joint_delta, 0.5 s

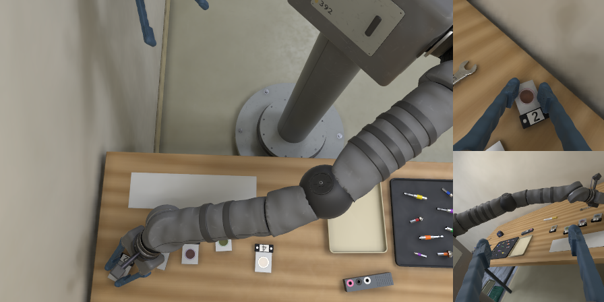R joints 1 26 36 129 -98 110 -51, 361 -245 302, 28 96 -7, 87 -29 -39, 124. L joints 81 0 -115 39 -126 38 47, 839 25 29, 70 -10 -71, -15 -99 0, 30. Camera 599 152 1013, -17 -16 -97, -73 69 1

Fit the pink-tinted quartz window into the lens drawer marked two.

L516507499521503517495501
